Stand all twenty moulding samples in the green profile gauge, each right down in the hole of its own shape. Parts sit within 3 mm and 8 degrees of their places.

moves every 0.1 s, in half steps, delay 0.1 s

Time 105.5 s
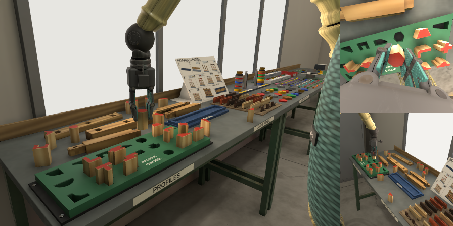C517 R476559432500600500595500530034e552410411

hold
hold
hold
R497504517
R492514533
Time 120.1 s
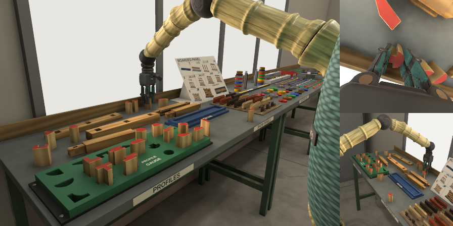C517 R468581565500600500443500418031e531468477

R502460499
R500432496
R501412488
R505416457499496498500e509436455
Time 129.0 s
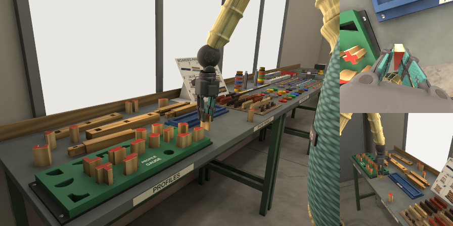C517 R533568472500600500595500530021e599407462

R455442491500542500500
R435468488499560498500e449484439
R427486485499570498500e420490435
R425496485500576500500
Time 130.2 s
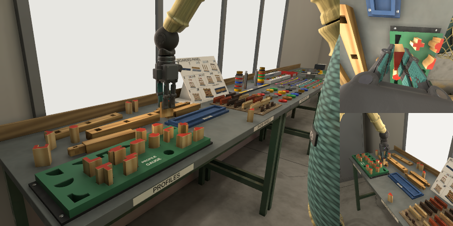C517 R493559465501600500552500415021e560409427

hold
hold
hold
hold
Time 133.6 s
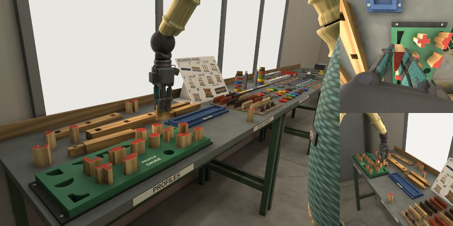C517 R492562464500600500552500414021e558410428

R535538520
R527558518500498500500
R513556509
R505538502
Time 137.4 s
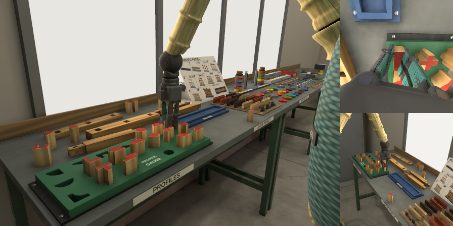C517 R499579468500600500552500415021e551417437

R497502499
R496504502
hold
R499502503
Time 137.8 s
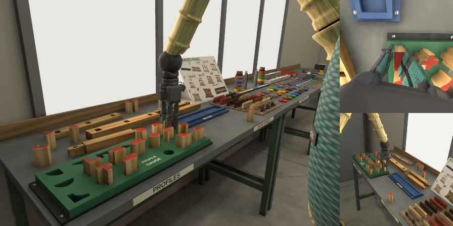C517 R499579468500600500552500415021e551417438

R500502504
R501504506
hold
R502502504
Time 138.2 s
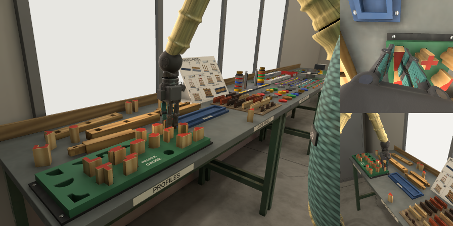C517 R499579469500600500552499415021e552417439

R503504501
hold
R502502499
R501504497
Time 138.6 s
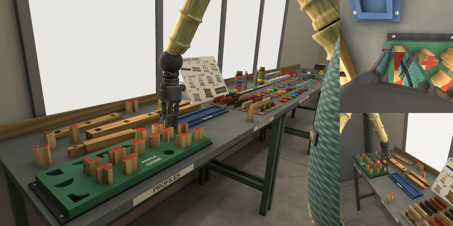C517 R499579469500600500552500415021e552417438

R500504496
hold
R499502498
hold
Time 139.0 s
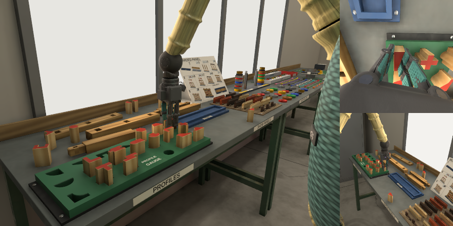C517 R499579468500600501552500415021e551417437

R502504499
R503504496
R503502496
R502502495
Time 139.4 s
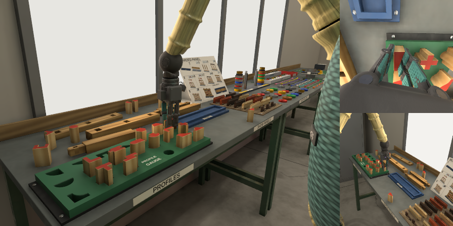C517 R499579468500600501552501415021e552417437

R503504492
hold
R501504493
R500502496500500500500
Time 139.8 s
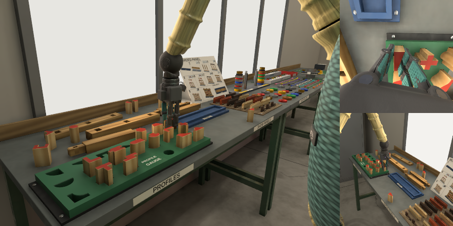C517 R499579468500600501552501415021e551417436

R499504498
R500502500500498500500
R498500501
R499498503
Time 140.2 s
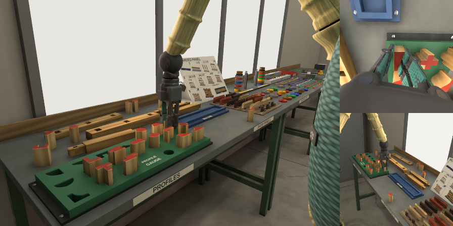C517 R499579468500600502553502415021e551417436

R501496502
R500498500
R500502500503502501500
hold
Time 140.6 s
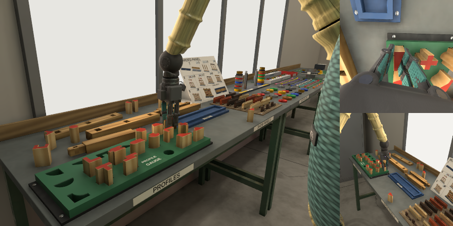C517 R499579468500600502553502415021e551416436

R500502500
R500504500
hold
hold
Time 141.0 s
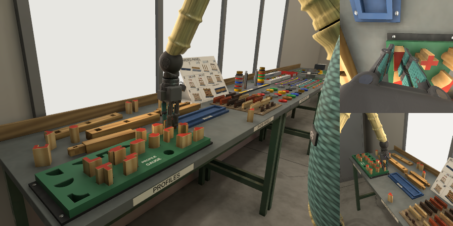C517 R499579468500600503552502415021e551417435

R499504498
R497504499
hold
R495504498
hold
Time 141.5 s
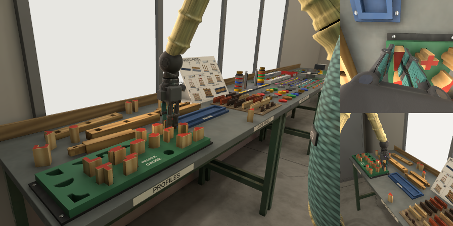C517 R499579468500600503552502415021e550417435

R494502501
R492502502
R490504503
R495502503501500502500
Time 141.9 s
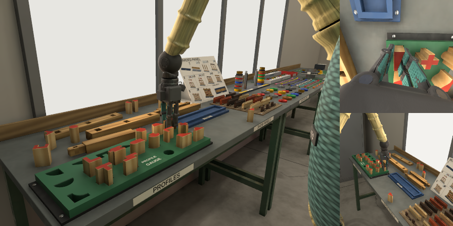C517 R498579468501600502552501415021e550417436

R498502501498500501500
hold
R502500499500500500500
R504498498
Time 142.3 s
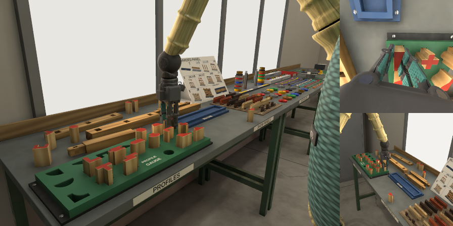C517 R498579468501600501552500415021e550417436

R504496498
R502496499500502500500
R501500497
R501504497
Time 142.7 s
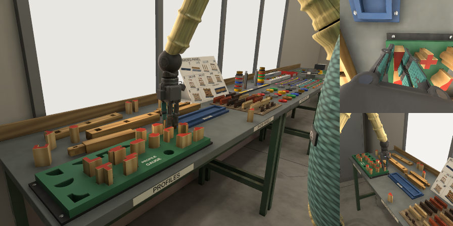C517 R499578468501600501552500414021e551417436

R501504497
R502504499
hold
R502504499500498500500
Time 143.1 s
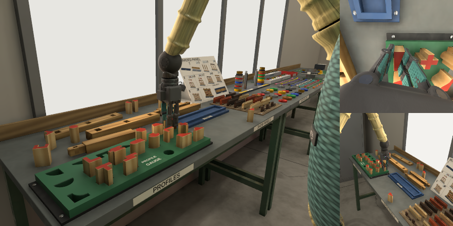C517 R499579468501600501552501414021e551417436

R500504500
hold
hold
R499502503
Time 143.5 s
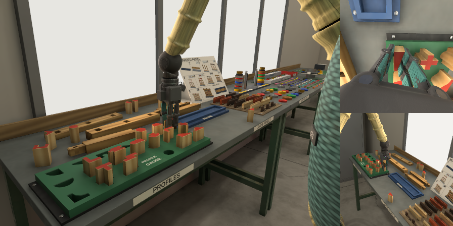C517 R499579468501600501552501415021e551417436

R500502504
R500504504
R503504505500498500500
R504504507
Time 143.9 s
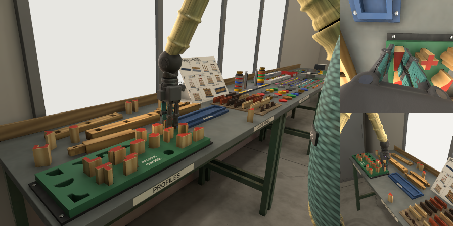C517 R499579468501600501553500415021e551417437

hold
R503502505502500499500
R502498504502504499500
R500496500502506499500
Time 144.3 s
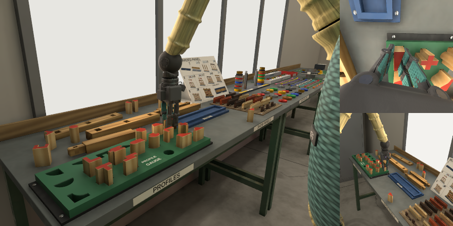C517 R499579469501600500552500414021e551417438

R501496497502506499500
R499500498
R499502498502500499500
R500504500500498500500
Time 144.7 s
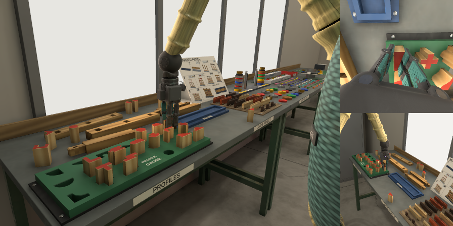C517 R499579468501600501550500413021e551417436

R500504500500496500500
hold
hold
hold
R502504499
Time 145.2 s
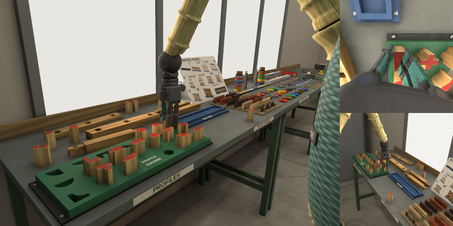C517 R499579468501600501552501414021e550417436

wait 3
R503502501
R504504500
R506504499
R507504501
R509504500
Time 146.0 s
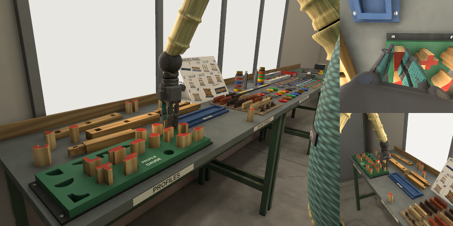C517 R499579468501600501552501414021e551417437

hold
R506504499499500498500
R502504499499498498500
R499504498501496497500
